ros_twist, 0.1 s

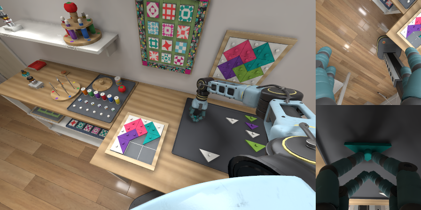R 422 -386 33, -28 19 -94, -57 -82 0, 9, tips 19 -13 130, 19 12 131, -19 7 131, -19 -6 131. L 472 391 553, 0 0 -100, 0 -100 0, 112, tips 19 66 131, 19 -66 131, -19 -66 131, -19 66 131. Base. Head -21 52. Camera 124 -27 685, 57 -22 -79, -36 -93 0

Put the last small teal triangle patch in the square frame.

right_twist: {linear: {x: 0.000, y: -0.001, z: 0.058}, angular: {x: 0.00, y: 0.00, z: 0.00}}
right_gripper: {position: 0.000}
right_thumb: {thumb_x: 0.000, thumb_y: 0.000, thumb_z: 0.000}
right_index: {index_x: 0.000, index_y: 0.000, index_z: 0.000}
right_middle: {middle_x: 0.000, middle_y: 0.000, middle_z: 0.000}
right_ring: {ring_x: 0.000, ring_y: 0.000, ring_z: 0.000}
left_twist: {linear: {x: 0.000, y: 0.000, z: 0.000}, angular: {x: 0.00, y: 0.00, z: 0.00}}
left_gripper: {position: 0.112}
left_thumb: {thumb_x: 0.000, thumb_y: 0.000, thumb_z: 0.000}
left_index: {index_x: 0.000, index_y: 0.000, index_z: 0.000}
left_middle: {middle_x: 0.000, middle_y: 0.000, middle_z: 0.000}
left_ring: {ring_x: 0.000, ring_y: 0.000, ring_z: 0.000}
cmd_vel: {linear: {x: 0.000, y: 0.000}, angular: {z: 0.00}}
head: {pan: 0.00, tilt: 0.00}
